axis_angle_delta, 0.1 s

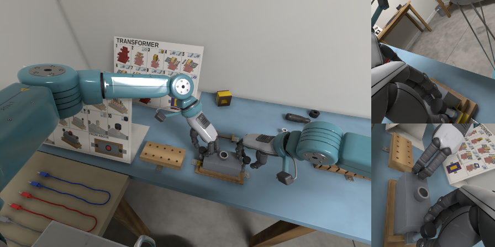R 436 -98 100, 0 -1 -100, 62 79 -1, 27, tips 16 25 124, 25 67 126, 7 68 126. L 440 49 100, 0 1 -100, 37 93 1, 25, tips 14 -27 124, 24 -67 125, 7 -67 125. Base. Head 15 48. Camera 121 20 576, 65 17 -74, 26 -97 0

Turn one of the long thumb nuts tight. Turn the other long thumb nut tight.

right position: 0.1 0.0 0.0; rotation: 0.03 0.01 1.00 19.3; gripper: 2.7; thumb: 0.0 0.0 0.0; index: 0.0 0.1 0.0; middle: 0.0 0.0 0.0
left position: -0.1 0.0 0.1; rotation: -0.02 -0.01 1.00 18.5; gripper: 2.6; thumb: 0.0 0.0 0.0; index: 0.0 -0.1 0.1; middle: 0.0 -0.2 0.0
base: 0.0 0.0 0.0
